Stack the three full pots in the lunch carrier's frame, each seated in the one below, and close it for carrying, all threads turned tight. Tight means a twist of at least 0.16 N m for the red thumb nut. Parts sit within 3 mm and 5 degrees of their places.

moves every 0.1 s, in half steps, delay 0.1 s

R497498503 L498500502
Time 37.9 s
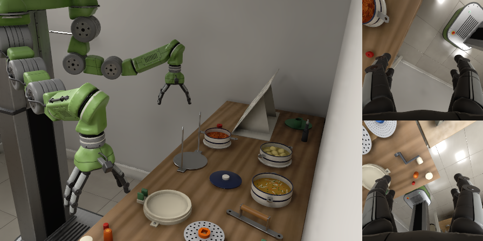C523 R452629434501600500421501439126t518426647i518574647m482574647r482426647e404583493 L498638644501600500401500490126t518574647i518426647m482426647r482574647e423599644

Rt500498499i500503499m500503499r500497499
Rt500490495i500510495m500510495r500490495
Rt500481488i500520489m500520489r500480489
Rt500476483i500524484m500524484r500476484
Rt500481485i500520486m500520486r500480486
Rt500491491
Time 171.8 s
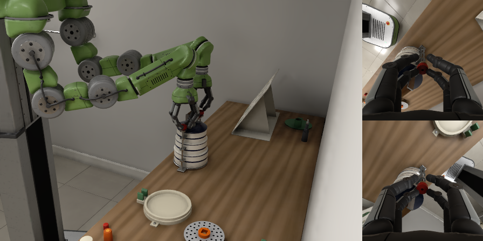C523 R508626545501600501401501490015t518484647i518515646m482516647r482484646e438591525 L526626593501600499600499510015t519515647i518485647m482485646r482516646e451581603

R482506500498620502500m500500499 L517508498502620500500e519490498
R481506504500620502500 L515508495502620500500r500499501e519502496
R482508506500620502500 L514508493502620500500e518506494
R483508511500620502500 L512508490502620498500e514504493
R485506513499616504500r500500501 L509508488500616498500m500500501r500498500e510504492
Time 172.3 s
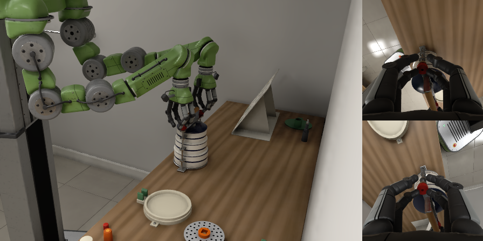C523 R505626546502600500434501575015t518484647i518515646m482516646r482485646e435593525 L530626591500600499567500425015t519515647i518485647m482484646r482517647e455579602

R489504514502596502500m500500501 L506506489500598498500e508502493
R494500511502572502500 L502502490500572498500e505504495
R494500507502540502500 L499500494500540498500e503508497
Rr500499501 L498502498500516500500m500500501r500498499
Lr500498499
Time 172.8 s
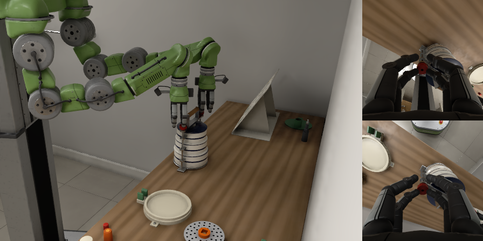C523 R503626548501600500491500600015t518484647i518515646m482516647r482485647e434592526 L531626588500600500509500400015t519515647i518485647m482484647r482516647e456579600

hold
R496502499500494502500t500497500i500503500m500502499r500497500 L498502502500494498500t500502500i500497500m500498501r500501500
R499498494500456502500t500492500i500509500m500508499r500490500 L496500507500458498500t500508500i500492500m500491501r500508500
R501494488500414500500t500491500i500510500m500509500r500487500 L493496513500416500500t500509500i500491500m500488500r500511500
R505494485500392500500 L490496516500392500500
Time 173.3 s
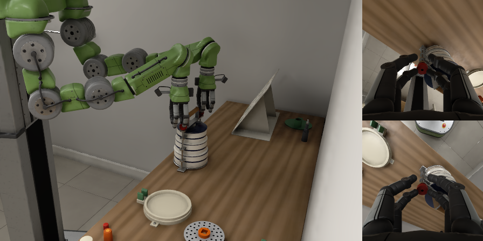C523 R503626547500600500471500596024t518479647i518520646m482520646r482480647e434591526 L531626589500600500529500404024t519520647i518480647m482480648r482519647e456580601

R507496485500388500500r500497499 L486496515500388500500m500496499r500505500
R509498488500388500500i500501500 L483498511500388500500m500500499r500501500
R510498490500388500500r500502500e505490497 L482498508500388500500e491508504
R513498495500388500500e508500500 L483498504500388500500m500501500e489500504
R515498497500388500500e512504501 L481498502500388500500e487498501
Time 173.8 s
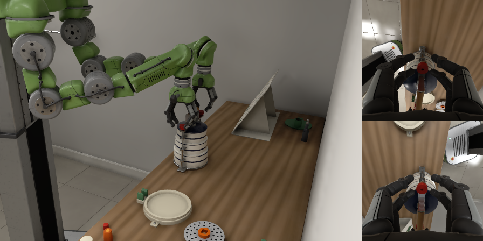C523 R507625544500600500401500517034t518475647i518525646m482525647r482474647e435585524 L528625593500600500598500483034t519525647i518475647m482474646r482525647e454585603

R516500501500388500500 L480500498500386500500
R516498503500394498500 L482500496500394500500
R508506502500432498500 L489508496500432502500
R500512500 L495512497
R496516499500496500500 L497516497500496500500
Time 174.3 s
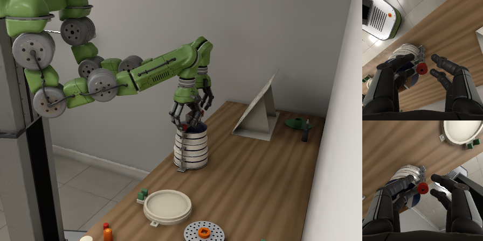C523 R510626545500600500414500449034t518475647i518525646m482525647r482475647e438583525 L525627592500600500586500551034t519525647i518475647m482475647r482525647e452588602

R496516499 L496514499
R496510499 L496510499
R498504500
R498500500 L498500500
hold
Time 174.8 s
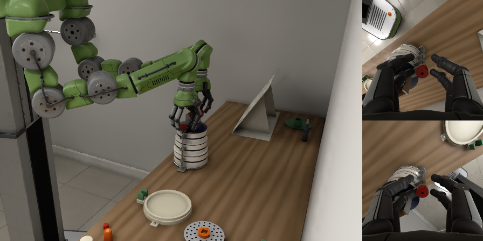C523 R510629545500600500414500449034t518475647i518525646m482525647r482475647e437585525 L525629592500600500586500551034t519525647i518475647m482475647r482525647e451591602

hold
hold
R498498498
hold
R500500498
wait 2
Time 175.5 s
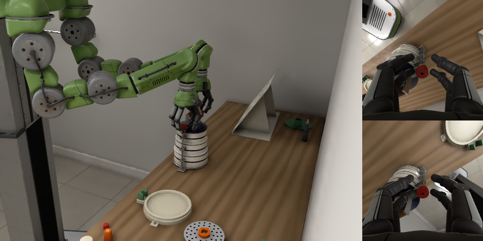C523 R510629545500600500414500449034t518475647i518525646m482525647r482475647e438585525 L525629592500600500586500551034t519525647i518475647m482475647r482525647e451591602

hold
Lm500509500r500491500
Lm500516495r500484495
Lm500516495r500484495
Lm500516494r500484494
Lm500516494r500484494
hold
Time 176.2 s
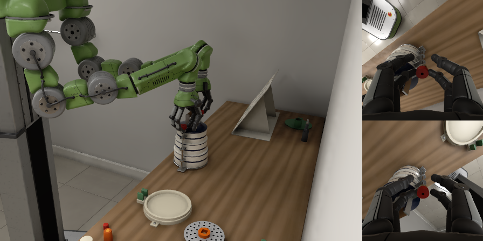C523 R510629545500600500414500449034t518475647i518525646m482525647r482475647e438585525 L525630592500600500586500551034t519525647i518475647m482481646r482518645e451591602

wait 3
Rm500491500r500509500
Rm500484495r500517495
Rm500484494r500516494
Rm500484494r500516494
Rm500484494r500516494
Rm500484494r500516494
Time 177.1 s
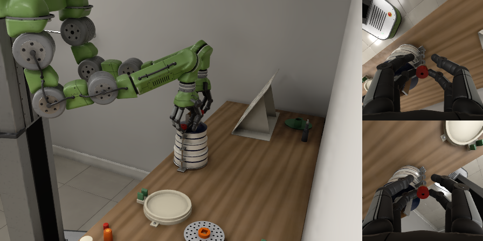C523 R510630545500600500414500449034t518475647i518525646m482519646r482481646e438586525 L525630592500600500586500551034t519525647i518475647m482481646r482518645e451591602

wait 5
R496494499
hold
hold
R492496498500534500500 L502498502500534500500
R487498495500564500500 L505498503500564500500
R486498497500570500500 L508498502500570500500
R488498497500556500500 L506498501500556500500
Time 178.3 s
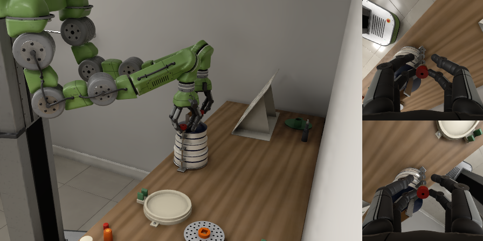C523 R509630544500600500403500475034t518475647i518525646m482519646r482481646e437588524 L526630593500600500597500525034t519525647i518475647m482481646r482518645e452588603

R492496498500532500500e502508500 L502498500500532498500e502482500
Re502502500 L498498502500512498500e498490500
hold
hold
R492498500500534500500
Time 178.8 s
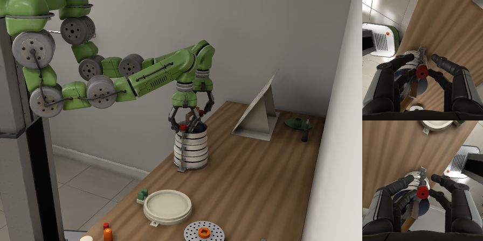C523 R508630544500600499400500495034t518475647i518525646m482519646r482481646e436589524 L527630593500600500600500505034t519525647i518475647m482481646r482518645e452586603

R487498501500566500500
R485496503500570500500
R489496504502556498500
R493498503502532498500 L498498500
R496496501500512500500 L498498500500502500500
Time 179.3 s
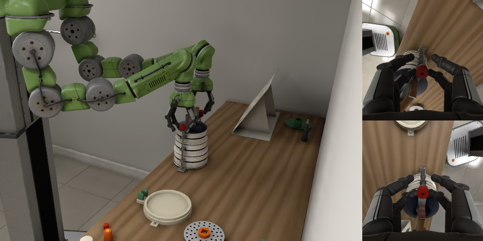C523 R506630544501600500409501541034t518475647i518525646m482519646r482481646e435592524 L527630593500600500600500506034t519525647i518475647m482481646r482518645e452586603

hold
hold
R493496503500532500500e500496500
R489498506500564500500
R488498508500570498500
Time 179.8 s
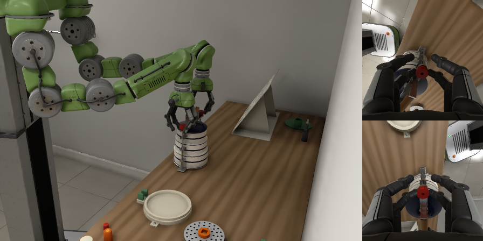C523 R505629545500600499417500556034t518475647i518525646m482519646r482481646e435592525 L527630593500600500600500505034t519525647i518475647m482481646r482518645e452586603

R490496506502556498500
R495496505502532500500
R498496502500512500500
hold
hold
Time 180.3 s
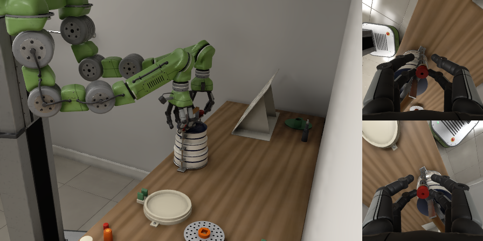C523 R504630546500600499440500580034t518475647i518525646m482519646r482481646e435594525 L527630593500600500600500505034t519525647i518475647m482481646r482518645e452586603

R495498505500532500500e503498503
R494498509500564500500e500492502 Le504500499
R494496511500570498500e498490502 Le504502499
R494496509500556498500e498492502 Le504504499
R495498505502534500500e502496500
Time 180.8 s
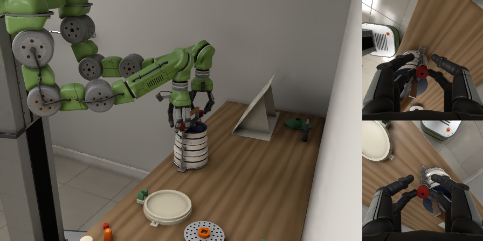C523 R504630547500600499475501597034t518475647i518525646m482518646r482481646e434592526 L527630593500600500600500505034t519525647i518475647m482481646r482518645e452587603

hold
hold
hold
Rm500492497r500508497
R498496500500494500500m500499500r500501500
R499496494500456500500t500499500i500501500m500501500r500499500
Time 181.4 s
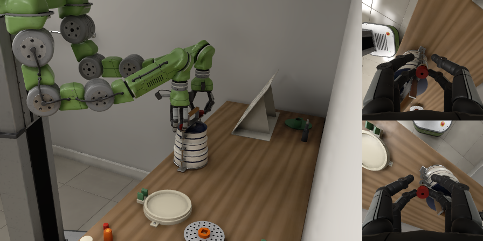C523 R503630548500600500484500599034t518475647i518525646m482518646r482481646e434592525 L527630593500600500600500505034t519525647i518475647m482481646r482518645e452587603

R503496488500418498500
R505496485500396498500t500501500i500499500
R507498485498392500500t500501500
R509498488498392500500
R512498492500392500500
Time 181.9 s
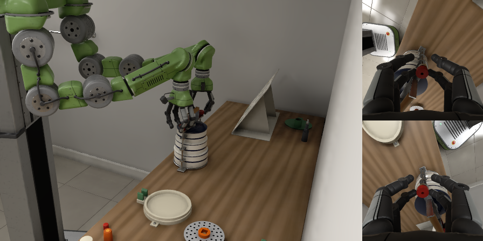C523 R505629545500600500426500567034t518475647i518525646m482520646r482479646e434588524 L527630593500600500600500505034t519525647i518475647m482481646r482518645e452587603

R513498495500390500500
R515498499500390500500
R514498501500392500500
R512498503500400498500e516490503
R506498501500434498500
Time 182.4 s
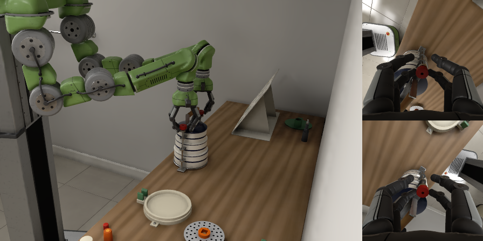C523 R509629544499600500406499467033t518475647i518524646m482520646r482479646e436581524 L527630593500600500600500505034t519525647i518475647m482481646r482518645e452587603

R500500500
hold
Rr500502499
R498498500500500500500m500498499r500503499
hold
hold
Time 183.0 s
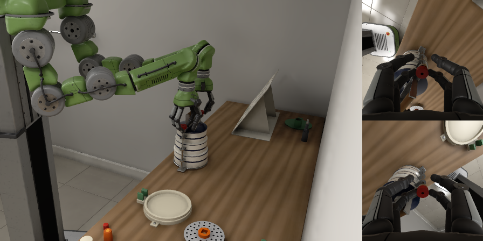C523 R510629545500600500414500449033t518475647i518524646m482521646r482479646e437582524 L527630593500600500600500505034t519525647i518475647m482481646r482518645e452587603

Rm500492501r500508501
Rm500487497r500513497
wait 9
R498502500
hold
hold
R493502496500534500500
